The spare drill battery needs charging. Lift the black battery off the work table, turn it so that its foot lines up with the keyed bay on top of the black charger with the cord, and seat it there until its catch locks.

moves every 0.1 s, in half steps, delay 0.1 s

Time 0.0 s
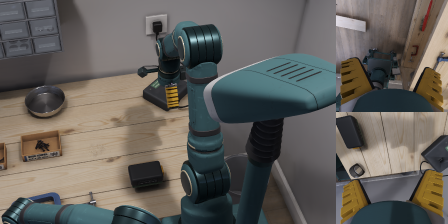C546 R508806568500600500477500597087e526704505 L424811421500600500477500597087e490723386

hold
R498504494
R493508483
R484518464
R474530443
R468540427
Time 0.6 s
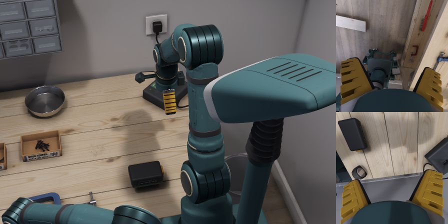C546 R505810560500600500477500597087e526703503 L424811421500600500477500597087e490723386

R463550413
R462558408
R460562410
R461566414
R465574419
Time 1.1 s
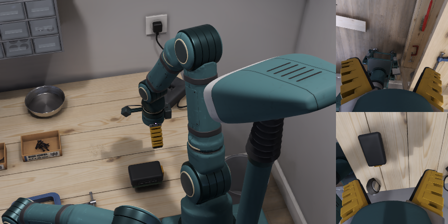C546 R494826536500600500477500597087e523705505 L424811421500600500477500597087e490723386

R472578432
R479572455
R486562469
R493544483
R499526493
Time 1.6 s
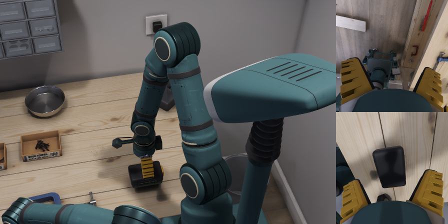C546 R489845524500600500477500597087e510714518 L424811421500600500477500597087e490723386

R500510500
hold
hold
R500512500
R501526501
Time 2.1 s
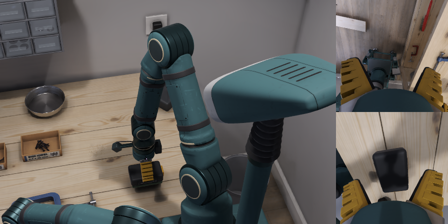C546 R489847524500600500477500597087e507716519 L424811421500600500477500597087e490723386

R500532503e455524510
R499532501e444524497
R500524497499500499500e435520480
R500518497e435516469
R500508503501500501500e459508475
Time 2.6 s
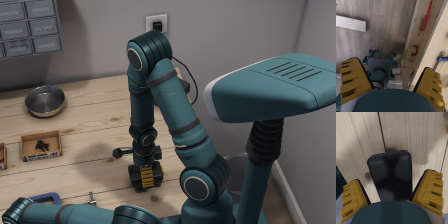C546 R489854524500600499477501597087e491721516 L424811421500600500477500597087e490723386

R500502503e484504488
Re497500497
R500500500501500499460
R500500500501500499460
R500500500500500500460
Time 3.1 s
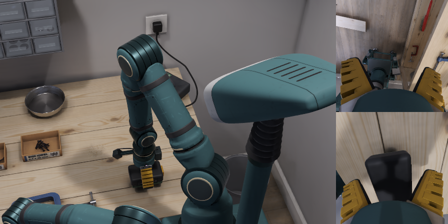C546 R489855524500600500477500597087e488722514 L424811421500600500477500597087e490723386

R500500500
R500500500500500500460
R499500499500500500490
R500498500500500500490
R500498500500500500490
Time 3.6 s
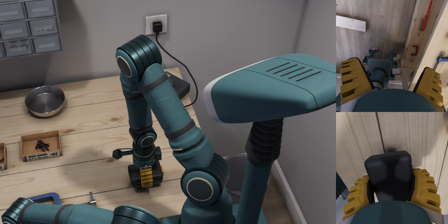C546 R489855524500600500477500597066e488722514 L424811421500600500477500597087e490723386

hold
hold
hold
hold
hold
R501498499
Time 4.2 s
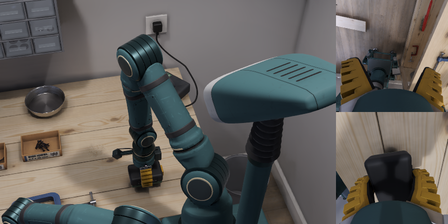C546 R489855525500600500477500597065e489722514 L424811421500600500477500597087e490723386

hold
R501498499
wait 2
R500492497497500500500e542490527
R501480501500500500500e580482542
R505472514501502501500e584480532
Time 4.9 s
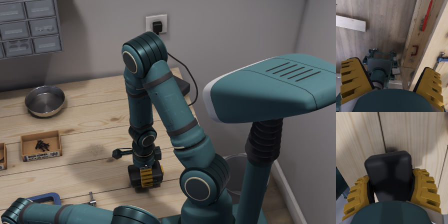C546 R489853525500600500477500597065e497720519 L424811421500600500477500597087e490723386

R505470517500504500500e571482517
R503472519500504500500e553484506
R504472520500504500500e543486497
R508470533500512500500
R512464556500524500500
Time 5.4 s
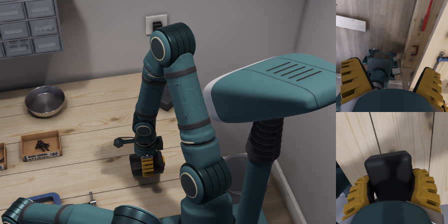C546 R490845531500600500483500599065e512715520 L424811421500600500477500597087e490723386

R515462575500536500500
R517464589500554500500
R518470596500570500500
R519474603500580500500
R522478603500582500500
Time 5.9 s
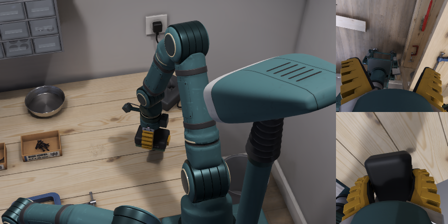C546 R495836555500600499538501593065e518714521 L424811421500600500477500597087e490723386

R523482605501582499500
R522488603501582499500
R522490606503584500500
R521492602501582501500
R522494603500584500500
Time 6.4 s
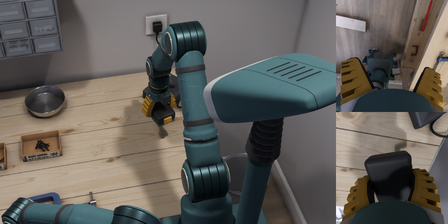C546 R501833584500600500593500537065e518721531 L424811421500600500477500597087e490723386

R522498603501582499500e497548548
R520502607501584499500
R522506606501582499500
R522510603503574500500
R521514599503562500500
